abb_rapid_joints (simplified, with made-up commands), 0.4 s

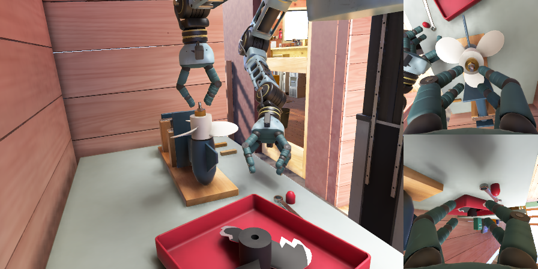R joints 12 48 -81 111 -22 -23 -38, 291 -28 77, 43 63 -64, -82 57 0, 50, tips 19 -33 131, 19 33 131, -19 33 131, -19 -33 131. L joints 77 -9 -94 68 79 -83 -113, 421 -123 243, 0 0 -100, 98 -19 0, 24, tips 19 21 131, 19 -20 131, -19 -20 131, -19 21 131. Torso joints 838. Base. Camera 605 536 355, -26 -92 -29, -96 29 -7
T_ROB_R: MoveAbsJ [11.8,48.0,-81.3,110.9,-21.9,-23.1,-37.5], v10, fine, tool0;
T_ROB_R: g_MoveTo 49.8;
T_ROB_R: Set_thumb [18.5,-33.0,131.2];
T_ROB_R: Set_index [18.6,33.0,130.9];
T_ROB_R: Set_middle [-18.6,32.6,131.2];
T_ROB_R: Set_ring [-18.6,-32.7,130.8];
T_ROB_L: MoveAbsJ [77.0,-8.6,-94.1,68.4,78.7,-83.4,-112.9], v10, fine, tool0;
T_ROB_L: g_MoveTo 24.5;
T_ROB_L: Set_thumb [18.6,20.6,131.0];
T_ROB_L: Set_index [18.6,-20.1,130.6];
T_ROB_L: Set_middle [-18.6,-20.3,131.0];
T_ROB_L: Set_ring [-18.6,20.6,131.1];
Set_torso [838.5];
Set_base [0.0,0.0,0.0];

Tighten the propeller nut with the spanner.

T_ROB_R: MoveAbsJ [12.7,43.3,-81.4,105.2,-21.7,-22.1,-37.7], v60, fine, tool0;
T_ROB_R: g_MoveTo 50.3;
T_ROB_R: Set_thumb [18.5,-33.2,131.3];
T_ROB_R: Set_index [18.6,33.4,130.9];
T_ROB_R: Set_middle [-18.6,32.8,131.2];
T_ROB_R: Set_ring [-18.6,-32.9,130.8];
T_ROB_L: MoveAbsJ [78.8,-2.4,-91.7,77.1,79.5,-84.1,-109.4], v100, fine, tool0;
T_ROB_L: g_MoveTo 25.3;
T_ROB_L: Set_thumb [18.1,20.7,131.2];
T_ROB_L: Set_index [18.6,-20.4,130.0];
T_ROB_L: Set_middle [-18.6,-20.7,131.1];
T_ROB_L: Set_ring [-18.6,20.1,130.6];
Set_base [0.1,0.0,0.0];
